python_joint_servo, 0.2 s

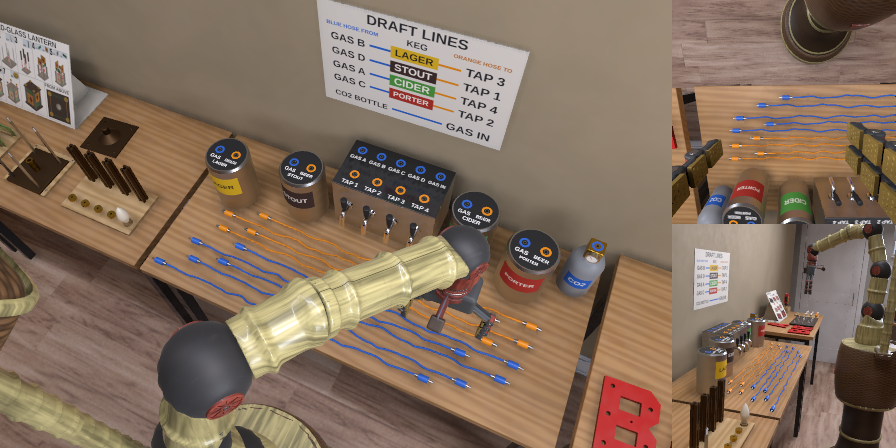R joints 34 -3 13 102 0 68 -34, 424 -266 1218, 0 0 -100, 0 100 0, 132. Torso joints 249. Base. Camera -8 -294 2242, 46 26 -85, 41 -91 -6
arm.servo_j([0.594, -0.052, 0.236, 1.774, 0.001, 1.181, -0.594])
arm.gripper.move(0.132)
torso.move(0.249)
base.move(0.000, 0.000, 0.000)

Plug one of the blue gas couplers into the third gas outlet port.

arm.servo_j([0.598, -0.037, 0.236, 1.761, 0.001, 1.181, -0.598])
